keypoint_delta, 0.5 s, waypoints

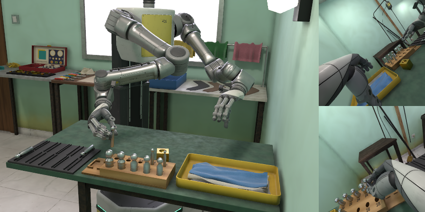R -158 399 1018, 65 46 -60, -71 10 -69, 7, tips 17 41 134, 25 64 136, 7 64 135, -11 46 60. L 243 375 1110, -25 87 -42, 44 49 75, 93, tips 10 4 133, 25 -106 136, 6 -106 136, -11 -107 132. Base. Camera 1303, 1 28 96, 100 -2 0

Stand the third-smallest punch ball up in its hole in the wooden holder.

R563527471518462500532457506t501529487i498484493m499487495r500499501 L499500500502503504501498496t499500501m500500500r500500500 B500500500
